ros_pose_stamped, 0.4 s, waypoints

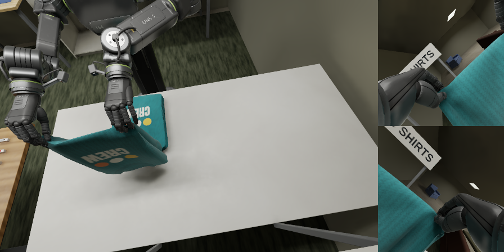R 732 -101 429, 51 -3 -86, 86 -4 51, 0, tips 19 41 101, 17 53 107, 5 47 106, -11 40 102, -23 42 92. L 732 107 429, 51 -2 -86, -86 4 -51, 0, tips 13 -38 102, 17 -51 106, 6 -51 106, -10 -44 103, -24 -44 92. Base. Camera 960 278 815, -45 -1 -89, 15 99 -8
right_pose: {position: {x: 0.7317, y: -0.1011, z: 0.4292}, orientation: {x: 0.697, y: 0.667, z: 0.179, w: 0.191}}
right_gripper: {position: 0.0000}
right_thumb: {thumb_x: 0.0187, thumb_y: 0.0406, thumb_z: 0.1012}
right_index: {index_x: 0.0174, index_y: 0.0529, index_z: 0.1071}
right_middle: {middle_x: 0.0045, middle_y: 0.0469, middle_z: 0.1056}
right_ring: {ring_x: -0.0109, ring_y: 0.0404, ring_z: 0.1024}
right_little: {little_x: -0.0235, little_y: 0.0418, little_z: 0.0919}
left_pose: {position: {x: 0.7319, y: 0.1068, z: 0.4285}, orientation: {x: -0.666, y: 0.698, z: -0.190, w: 0.181}}
left_gripper: {position: 0.0000}
left_thumb: {thumb_x: 0.0130, thumb_y: -0.0383, thumb_z: 0.1015}
left_index: {index_x: 0.0167, index_y: -0.0506, index_z: 0.1060}
left_middle: {middle_x: 0.0057, middle_y: -0.0507, middle_z: 0.1063}
left_ring: {ring_x: -0.0105, ring_y: -0.0438, ring_z: 0.1027}
left_little: {little_x: -0.0236, little_y: -0.0438, little_z: 0.0916}
base: {forward: 0.0000, left: 0.0000, turn_left: 0.000}

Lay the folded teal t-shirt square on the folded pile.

right_pose: {position: {x: 0.7464, y: -0.0958, z: 0.3951}, orientation: {x: 0.693, y: 0.665, z: 0.191, w: 0.200}}
right_thumb: {thumb_x: 0.0184, thumb_y: 0.0691, thumb_z: 0.0808}
right_index: {index_x: 0.0163, index_y: 0.0233, index_z: 0.0929}
right_middle: {middle_x: 0.0043, middle_y: 0.0350, middle_z: 0.0992}
right_ring: {ring_x: -0.0109, ring_y: 0.0408, ring_z: 0.1023}
right_little: {little_x: -0.0234, little_y: 0.0418, little_z: 0.0919}
left_pose: {position: {x: 0.7458, y: 0.1124, z: 0.3942}, orientation: {x: -0.665, y: 0.694, z: -0.199, w: 0.190}}
left_thumb: {thumb_x: 0.0181, thumb_y: -0.0676, thumb_z: 0.0815}
left_index: {index_x: 0.0166, index_y: -0.0257, index_z: 0.0938}
left_middle: {middle_x: 0.0041, middle_y: -0.0374, middle_z: 0.0995}
left_ring: {ring_x: -0.0101, ring_y: -0.0420, ring_z: 0.1019}
left_little: {little_x: -0.0235, little_y: -0.0438, little_z: 0.0917}
base: {forward: 0.0001, left: -0.0001, turn_left: 0.000}
